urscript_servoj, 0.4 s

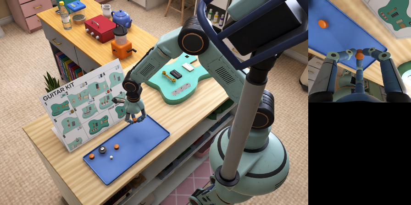R joints -30 37 105 -3 34 115, 428 251 96, 1 1 -100, 13 -99 -1, 18, tips 0 -17 146, 15 8 146, -15 8 146. Torso joints 321. Base. Camera -225 743 1105, 49 -47 -74, -68 -73 1
servoj([-0.5241, 0.6441, 1.8338, -0.0547, 0.5940, 2.0081])
rq_move(223)
set_thumb([0.000, -0.017, 0.146])
set_index([0.015, 0.008, 0.146])
set_middle([-0.015, 0.008, 0.146])
set_torso([0.321])
set_base([0.000, 0.000, 0.0000])

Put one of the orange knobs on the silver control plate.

servoj([-0.3291, 0.5645, 1.9706, -0.0375, 0.5344, 1.7194])
rq_move(249)
set_thumb([0.000, -0.012, 0.144])
set_index([0.007, 0.004, 0.142])
set_middle([-0.007, 0.004, 0.142])
